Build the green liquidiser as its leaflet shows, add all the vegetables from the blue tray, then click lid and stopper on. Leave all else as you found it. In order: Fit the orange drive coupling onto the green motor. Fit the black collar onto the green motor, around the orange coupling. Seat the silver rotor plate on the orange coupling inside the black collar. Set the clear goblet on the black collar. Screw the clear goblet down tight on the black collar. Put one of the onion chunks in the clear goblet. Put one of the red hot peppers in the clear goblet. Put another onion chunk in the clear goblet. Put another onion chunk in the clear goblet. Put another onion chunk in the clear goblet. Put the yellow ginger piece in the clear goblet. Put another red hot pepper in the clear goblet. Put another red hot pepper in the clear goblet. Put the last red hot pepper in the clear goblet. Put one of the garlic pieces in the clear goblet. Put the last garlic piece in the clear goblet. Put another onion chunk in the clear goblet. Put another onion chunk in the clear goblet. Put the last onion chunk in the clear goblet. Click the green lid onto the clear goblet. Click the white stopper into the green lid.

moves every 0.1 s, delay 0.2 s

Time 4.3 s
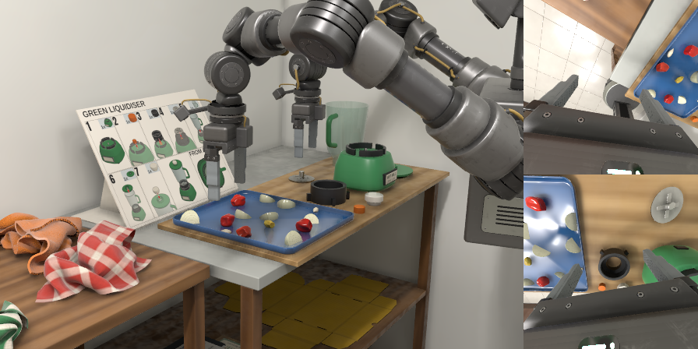C515 R526598672500600500536500593110e583517695 L481589552500600500535500593110e522510506

hold
R500499500 L500499500
R500496500e500496500 L500495500e500496500
R500491500e500491500 L500491500e500491500
R500486500e500486500 L500486500e500485500
R501482500e500482500 L501482500e500482500
R501478500e500479500 L501478500e500479500
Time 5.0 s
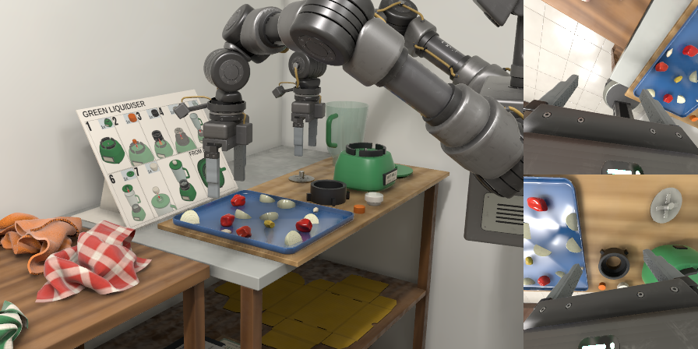C515 R526597672500600500536500593110e583515695 L481587552500600500535500594110e522508506

R500474500e501476499 L500474500e501477500
R500473500e501476499 L500473500e501476501
R500475500e500476499 L500475500e501476501
R501478500e500478500 L500478500e500477500
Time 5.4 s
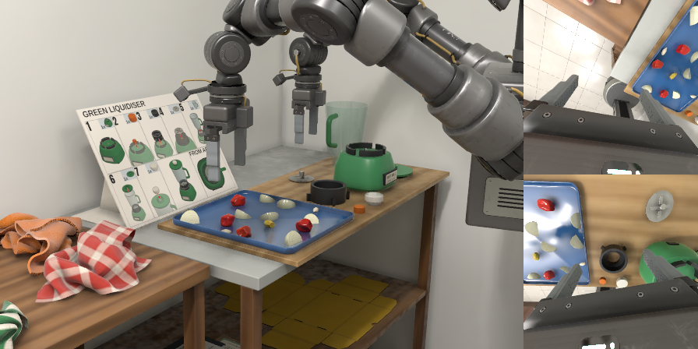C515 R526588672500600500536500593110e583507695 L481578552500600500535500594110e522500506

R500477500e500477500 L500477500e500477500
R500477500e500477500 L500477500e500477500
R500475499e500476499 L500476500e500477500
R500478499e500478500 L501478500e500478500
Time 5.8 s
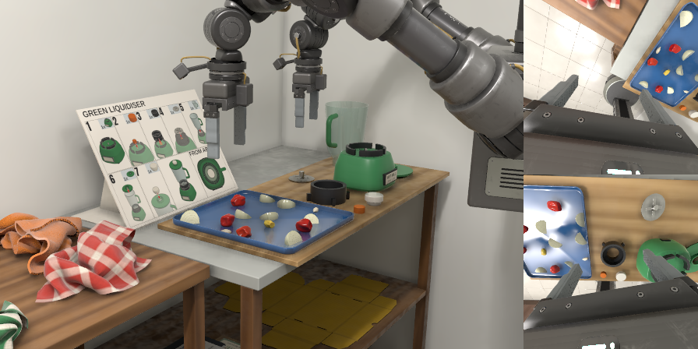C515 R526578672500600500536500593110e583498695 L481568552500600500535500594110e523491506

R500479500e500479500 L501479500e500479499
R500480500e500480501 L500480500e500479499
R500478500e500478500 L500478500e500478500
R500478500e500478500 L500478500e500478500
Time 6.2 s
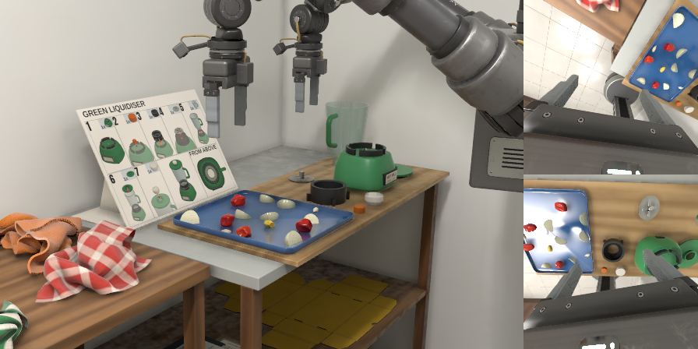C515 R526569672500600500536500593110e583488695 L481559552500600500535500594110e523481506

R500477500e500477500 L500477500e500478500
R501478500e500478501 L500478500e500478500
R501477500e500477500 L500477500e500477500
R500477500e500478500 L501477500e500477500
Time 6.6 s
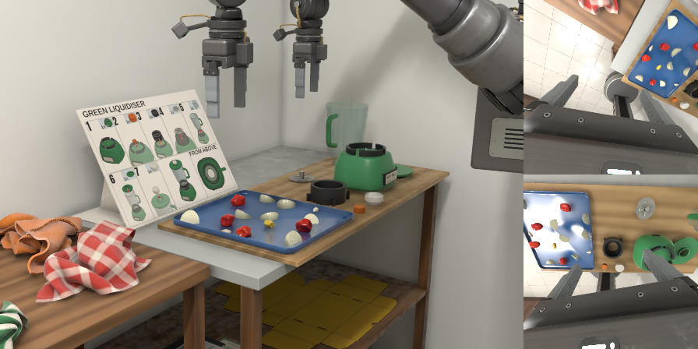C515 R526560672500600500536500593110e583480695 L481550552500600500535500594110e523473506

R500478500e500478500 L500478500e500478500
R500478500e500478500 L500478500e500478500
R500478500e500478500 L500478500e500478500
R500478500e500478500 L500478500e500478499
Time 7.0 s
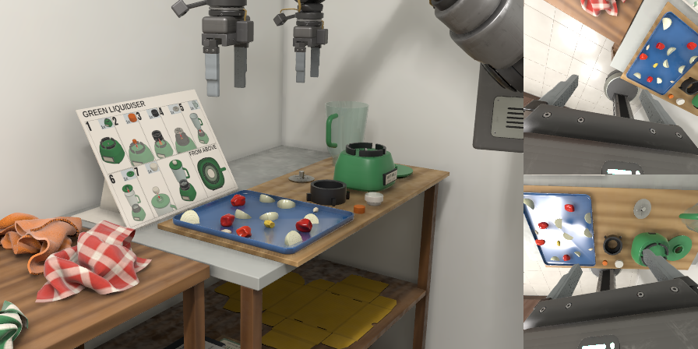C515 R526551672500600500536500593110e583471695 L481541552500600500535500594110e523463506

R501478500e500478500 L501478500e500478500
R501478500e500478500 L501478500e500478500
R500478500e500478500 L500478500e500478500
R500478500e500478500 L500478500e500479500
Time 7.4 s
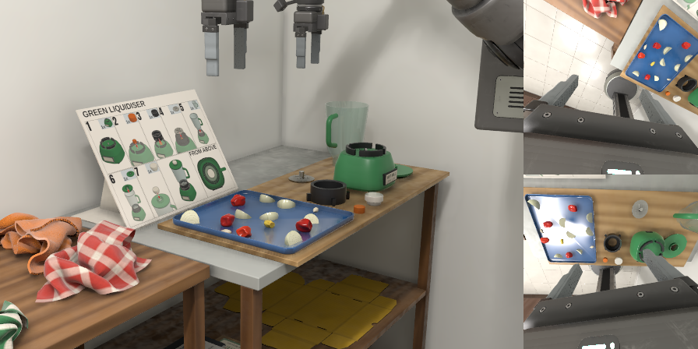C515 R526542672500600500536500593110e583462695 L481532552500600500535500594110e523455506

R500479500e500479500 L500478500e500479500
R500480500e500479500 L500479500e500479499
R500483500e499481501 L500483500e499480499
R500486500e499484502 L500487500e498484499
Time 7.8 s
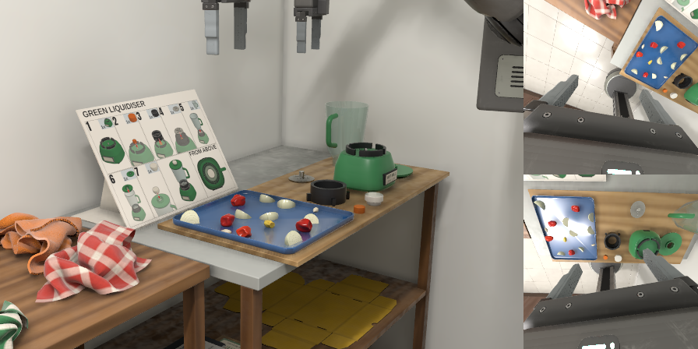C515 R526533672500600500536500593110e583453695 L481523552500600500535500594110e523446506

R500492500e499490501 L500492499e498490499
R500496500
L500499500
hold
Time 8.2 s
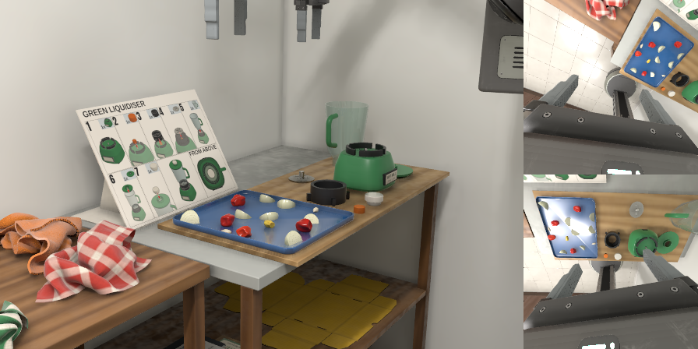C515 R526527672500600500536500593110e583446695 L481518552500600500535500594110e522439506

hold
hold
R504510496500497500460 L506509495500501500500
R508522492500494500460 L512520489500503500500
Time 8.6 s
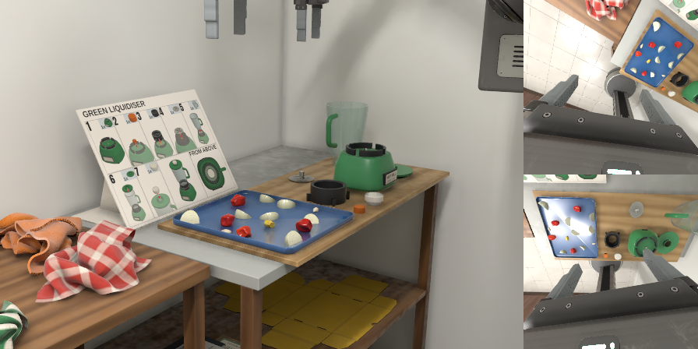C515 R526527672500600500536500593110e583446695 L481518552500600500535500594110e522439506

R513536488500490500460 L519533482500505500500
R515543485500488500460 L523540478500506500500
R517548483500487500463 L525545476500506500500e497521467
R518548482500486500500 L526545476500506500500e498521470
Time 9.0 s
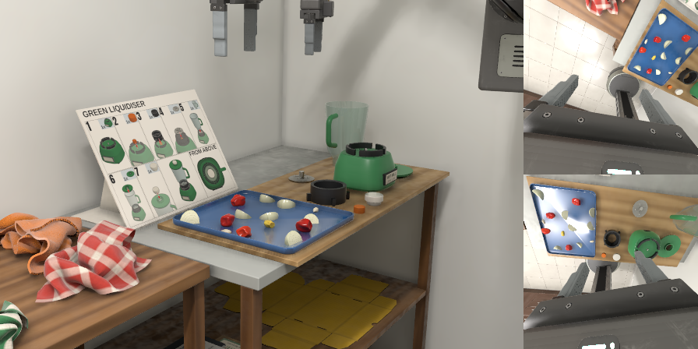C515 R530538669500600500526500597075e582450698 L486527547500600500540500592110e521443499

R519549483500486500500 L527546476500506500500e498525471
R518549483499486500500e488526500 L526545477501506500500e496535469
R518550483499486500500 L526546476500506499500e496537472
R517549482500486500500 L525545476500506499500e498534475
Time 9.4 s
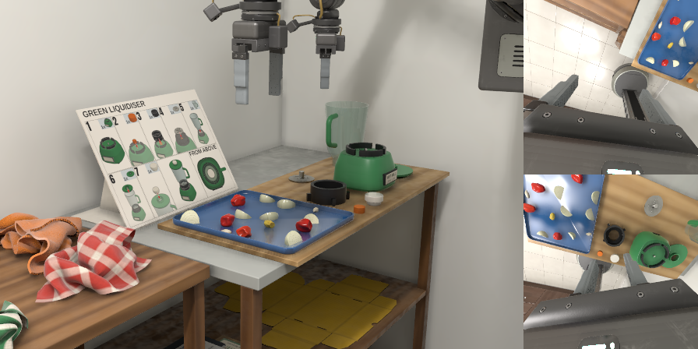C515 R537557662500600501507499600046e578461700 L497546538500600500548501588110e520452487

R517549483500486500500 L526545476500506500500e500536476
R518549483500486501500 L526545476500506500500e502538473
R519549483500486501500 L527546476500506500500e503539477
R519549483500486500500 L526545477500506500500e505541477
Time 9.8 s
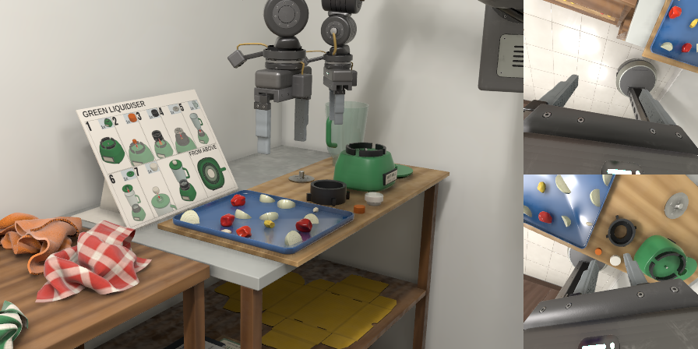C515 R544578655501600500487500599046e571473698 L507564528500600500555500584110e519467476

R517548483500486500500e490545493 L526545476500506500500
R517549483500486500500e494552494 L526545476500507500500e512541475
R517548484500487500500e496549492 L525544477500506500500e515539478
R517545485500488500500e496541489 L524542478500506500500e515538478
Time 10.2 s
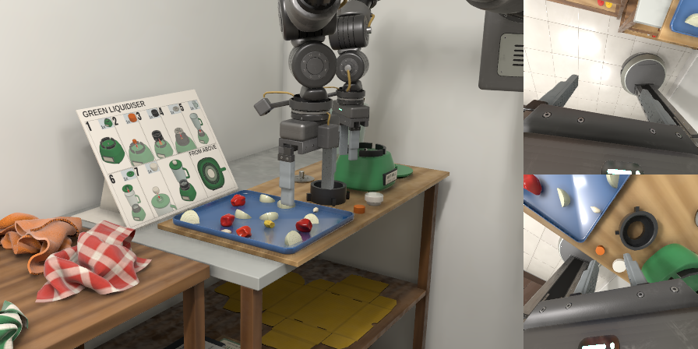C515 R551598648500600500468500595046e566489695 L517583518500600500562500579110e520483466

R513535487500490501500e497530489 L519533482500504501500e514529483
R510525491500493501500e498521492 L514523487500503501500
R505512496500496500500 L508511494
R502504499 L503504498
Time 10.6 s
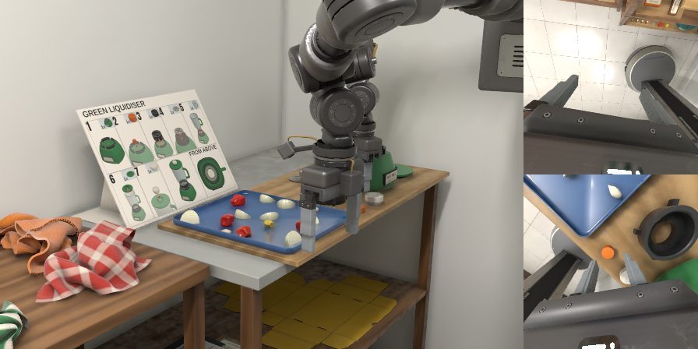C515 R557614642500600500453500588046e564507690 L526598510500600500567501574110e526498458

hold
hold
hold
R500511500
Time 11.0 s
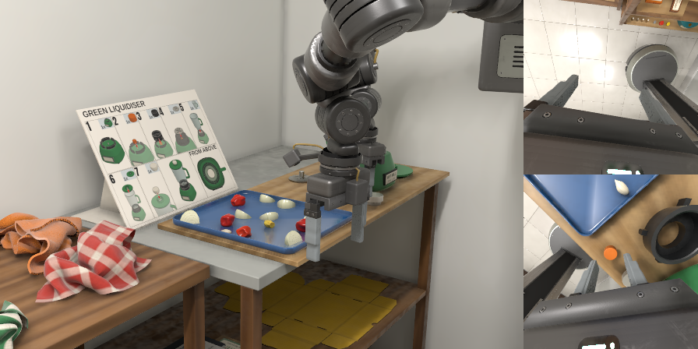C515 R558617641500600500451500587046e564509689 L527600509499600500568501573110e528500457

R500522499e506524501
R500528500499500500500e510531503
R500524501e509525502
R500515501e505515500
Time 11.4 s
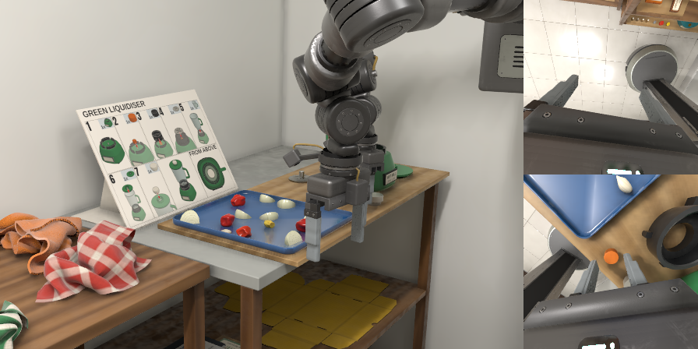C515 R558622641500600500451500587046e565513689 L527600509499600500568501573110e528500457

Re501505499
hold
R500499499500500500467
hold
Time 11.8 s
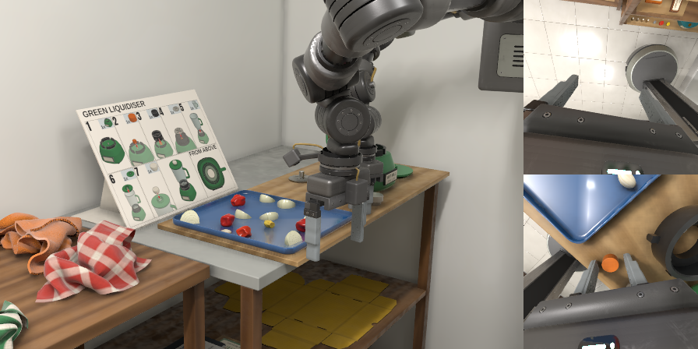C515 R557627641500600500451501587046e567520689 L527600509499600500568501573110e527500457

hold
hold
hold
hold
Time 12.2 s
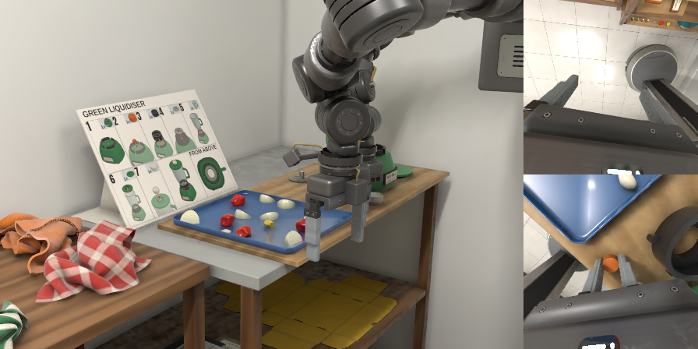C515 R557627641500600500451501587027e567520689 L527600509499600500568501573110e528500457

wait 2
R500488501
R501476502
R502464511
R505460522
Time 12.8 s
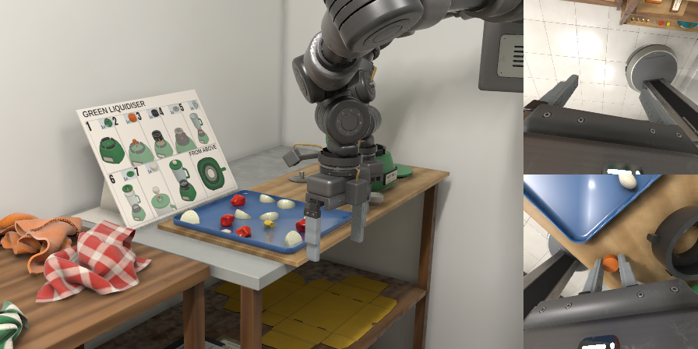C515 R558626641500600499451501587027e567519690 L527600509499600500568501573110e528500457

R506462535500500500500e516465532
R509469544e524468537
R509472548e530471538
R509473548e534472538
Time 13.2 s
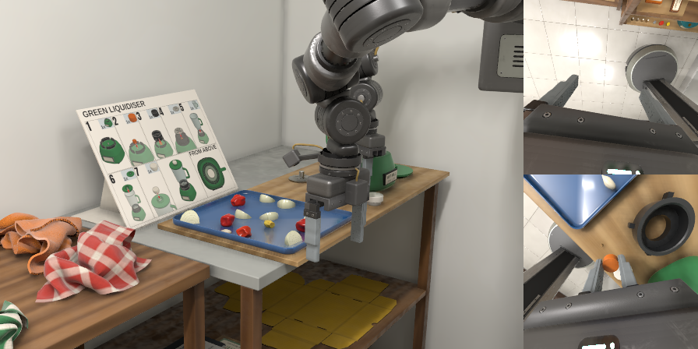C515 R559611649500600500451500587027e570507699 L527600509499600500568501573110e528500457

R508474548
R508474548
R509476549
R509480550
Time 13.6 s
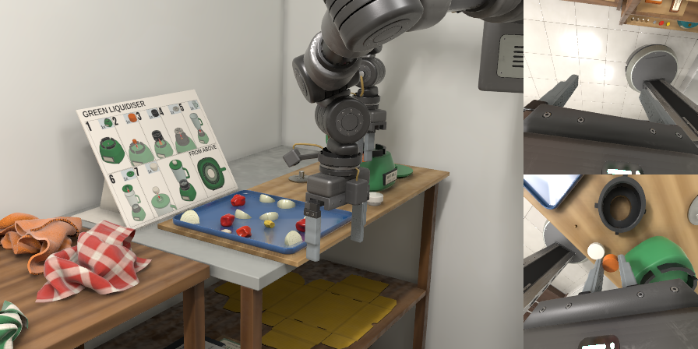C515 R563600668500600499451500587027e584496714 L527600509499600500568501573110e528500457

R510494549e542500524
R510507546
R509516535
R505515523
